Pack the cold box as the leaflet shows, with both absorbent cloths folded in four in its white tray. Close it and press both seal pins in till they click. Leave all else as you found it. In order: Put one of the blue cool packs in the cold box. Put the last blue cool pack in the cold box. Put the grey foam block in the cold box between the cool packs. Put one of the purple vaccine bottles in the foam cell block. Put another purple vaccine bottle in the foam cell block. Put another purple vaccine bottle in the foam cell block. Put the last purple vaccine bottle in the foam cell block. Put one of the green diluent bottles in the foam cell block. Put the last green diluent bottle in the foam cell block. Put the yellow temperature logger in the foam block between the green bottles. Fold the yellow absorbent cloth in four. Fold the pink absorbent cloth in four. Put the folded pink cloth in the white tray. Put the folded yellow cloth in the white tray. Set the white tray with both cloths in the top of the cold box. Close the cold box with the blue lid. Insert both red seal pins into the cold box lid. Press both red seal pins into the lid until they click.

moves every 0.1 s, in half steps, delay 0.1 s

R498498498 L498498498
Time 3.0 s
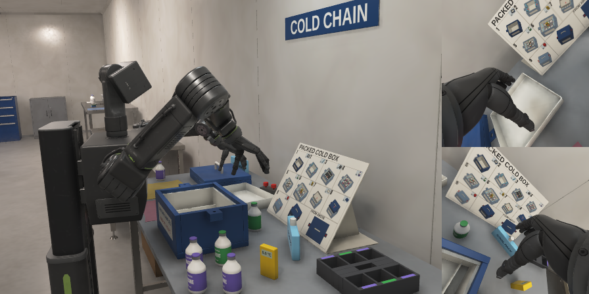C511 R518586567500600500599500517080t513490603i518589604m503590605r489590602l476588586e487520490 L506604658500600500402500483080t513510603i518411604m503410605r489410602l476412586e415569687

hold
Ri501500500r500491501l500498501
Rm501500500r500464495l502480506
Ri502500500m502500500r502446473l505455497
Rr502455456l506448474
Rl504465460
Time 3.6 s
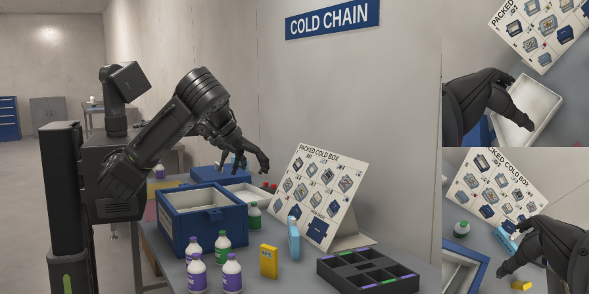C511 R518585567500600500599500517080t513490603i519589604m504590605r489555597l478567591e487520490 L506604658500600500402500483080t513510603i518411604m503410605r489410602l476412586e416569687

Rr501496480
Rl500499487
Ri500499500r500501495l500501495
R503502496500496500500t500506501i500491501m500494500
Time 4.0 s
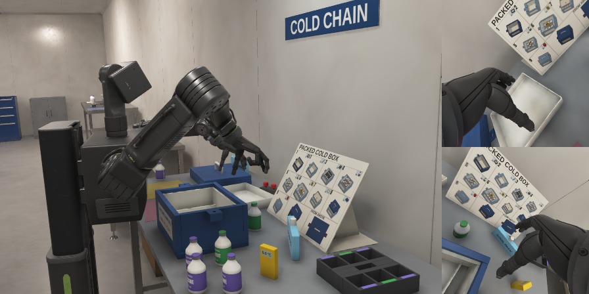C511 R518585567500600500599500517080t513489603i520589604m505590605r492533559l482532553e487520490 L506604658500600500402500483080t513510603i518411604m503410605r489410602l476412586e416569687

R509506494500488500500t500511501i500486501m500488500
R520512490500478500500t500511501i500486501m500488500
R531518486500466500500t500512500i500488500m500488500
R537522485502460498500t500512500i500491500m500488500
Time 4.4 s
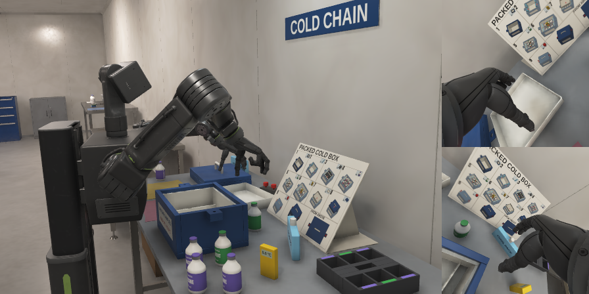C511 R520586567500600500597500523066t513499604i520576605m505580605r492534555l482533550e488521488 L506604658500600500402500483080t513510603i518411604m503410605r489410602l476412586e416569687

R542526483502456498500t500506500i500496500m500490500
R542526483502454498500t500506500i500497500m500495500
R542524483500454500500t500506500i500497500e515544462
R542524483500454500500t501521497i499489499m500492498r500500498l501500498e514542468
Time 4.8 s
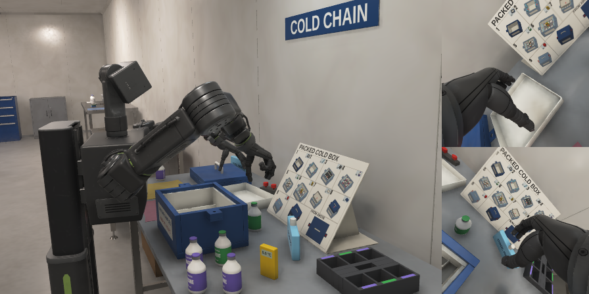C511 R526591565500600500589500545047t513508605i520568606m505568605r492534555l482533550e492529481 L506604658500600500402500483080t513510603i518411604m503410605r489410602l476412586e415569687

R542524483500454500500t500501500i500499500m500499500r500499500l501500500e513544472
R542526483500454500500t500497500r500500501e515548472
R544526484502454498500r500500501l500500501e518552479
R544524484502454498500e518552481
